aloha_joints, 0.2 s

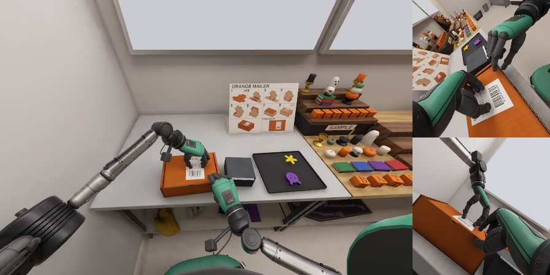R joints -14 42 -44 124 98 41 -80, 373 -77 893, 75 19 -64, 62 16 77, 10, tips 15 29 124, 16 64 126, 7 44 74, -10 40 66, -22 39 60. L joints 48 19 -52 84 73 -74 -48, 457 -31 897, 0 -1 -100, 4 100 -1, 35, tips 18 -23 125, 21 -72 126, 4 -73 125, -13 -73 122, -28 -75 109. Torso joints 319. Base. Head -9 40. Camera 105 -13 1382, 72 -12 -68, -16 -99 1
[0.833, 0.336, -0.910, 1.472, 1.268, -1.298, -0.831, 0.36, 0.018, -0.023, 0.125, 0.021, -0.072, 0.126, 0.004, -0.073, 0.125, -0.013, -0.073, 0.122, -0.028, -0.075, 0.109, -0.251, 0.732, -0.775, 2.164, 1.714, 0.711, -1.393, 0.10, 0.015, 0.029, 0.124, 0.016, 0.064, 0.126, 0.007, 0.044, 0.074, -0.010, 0.040, 0.066, -0.022, 0.039, 0.060, 0.319, 0.000, 0.000, 0.000, -0.157, 0.694]

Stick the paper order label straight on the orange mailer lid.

[0.872, 0.290, -0.905, 1.351, 1.281, -1.297, -0.896, 0.39, 0.013, -0.021, 0.125, 0.021, -0.072, 0.126, 0.005, -0.075, 0.127, -0.013, -0.073, 0.122, -0.028, -0.075, 0.109, -0.249, 0.731, -0.773, 2.163, 1.720, 0.708, -1.396, 0.10, 0.015, 0.029, 0.124, 0.016, 0.064, 0.126, 0.007, 0.044, 0.074, -0.010, 0.040, 0.065, -0.022, 0.039, 0.060, 0.319, 0.000, 0.000, 0.000, -0.156, 0.693]
